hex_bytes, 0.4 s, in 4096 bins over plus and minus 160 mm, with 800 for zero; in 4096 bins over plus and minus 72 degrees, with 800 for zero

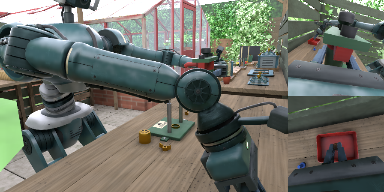R 170 248 253, 45 86 -24, -47 0 -88, 11. L 226 113 769, -52 -1 -85, -85 1 52, 54. Base. Camera 1118, -1 24 97, 100 4 0

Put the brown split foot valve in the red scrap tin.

71F7F5987800800800EE58008008008008008009A4800800800
